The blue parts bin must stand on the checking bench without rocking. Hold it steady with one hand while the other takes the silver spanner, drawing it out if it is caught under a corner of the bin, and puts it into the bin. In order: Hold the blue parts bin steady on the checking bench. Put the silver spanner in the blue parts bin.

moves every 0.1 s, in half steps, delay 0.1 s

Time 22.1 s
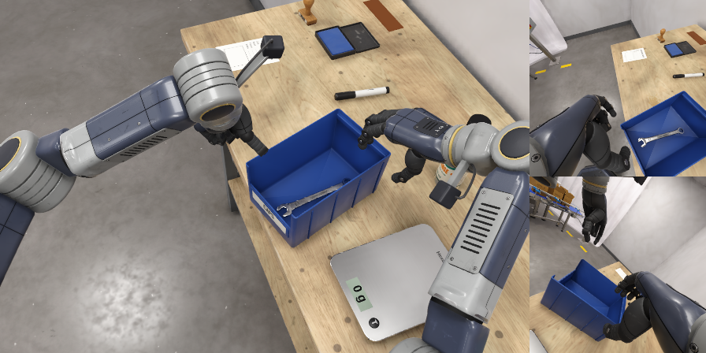C554 R545648365479595523437469571060t515509624i521584625m504584626r487585622l472587609e545644277 L490646373544590498553472420039t515491616i515416616m506457574r490460566l479461559e413629344

L496498499
hold
hold
hold
hold
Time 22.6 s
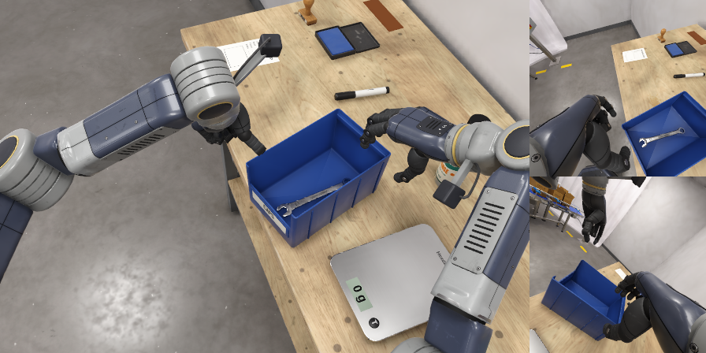C554 R545648364479595523437469571060t515509624i521584625m504584626r487585622l472587609e545644277 L490646373543590497552472420039t515491616i515416616m506457574r490460566l479461559e413629344

hold
hold
hold
hold
hold
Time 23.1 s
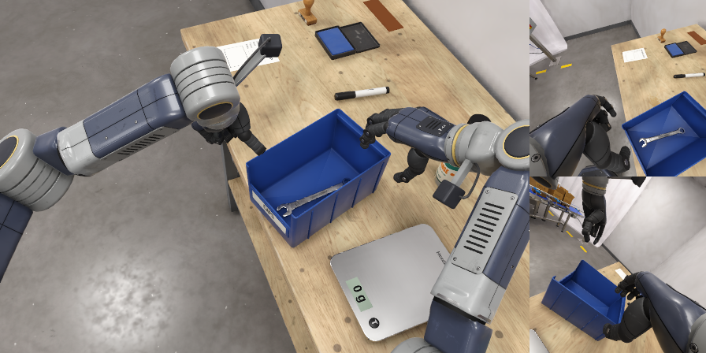C554 R545648364479595523437469571060t515509624i521584625m504584626r487585622l472587609e545644277 L490646373543590497552472419039t515491616i515416616m506457574r490460566l479461559e413629344

done
